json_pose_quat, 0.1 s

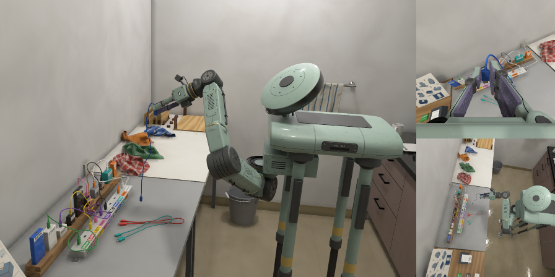R 659 -12 1330, 87 -5 -49, -24 -91 -33, 16. Base. Camera 281 1556 1734, 10 -94 -31, -99 -12 4
{"arm": {"position": [0.659, -0.012, 1.330], "rotation": [0.082, -0.842, 0.193, -0.497], "gripper": 0.016}, "base": [0.000, 0.000, 0.000]}

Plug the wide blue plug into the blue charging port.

{"arm": {"position": [0.659, -0.012, 1.329], "gripper": 0.000}}
